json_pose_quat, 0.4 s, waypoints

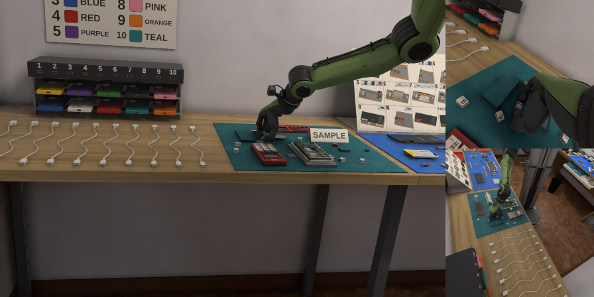R 381 -507 0, 13 6 -99, 36 -93 -2, 12, tips 18 27 106, 18 66 107, 6 43 74, -10 40 66. Base. Camera 480 693 355, 2 -95 -31, -100 -4 7
{"arm": {"position": [0.381, -0.507, 0.000], "rotation": [0.020, -0.981, -0.183, -0.068], "gripper": 0.012, "thumb": [0.018, 0.027, 0.106], "index": [0.018, 0.066, 0.107], "middle": [0.006, 0.043, 0.074], "ring": [-0.010, 0.040, 0.066]}, "base": [0.000, 0.000, 0.000]}

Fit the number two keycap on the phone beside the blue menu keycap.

{"arm": {"gripper": 0.005, "thumb": [0.018, 0.032, 0.106], "index": [0.018, 0.061, 0.107], "middle": [0.007, 0.043, 0.074]}}
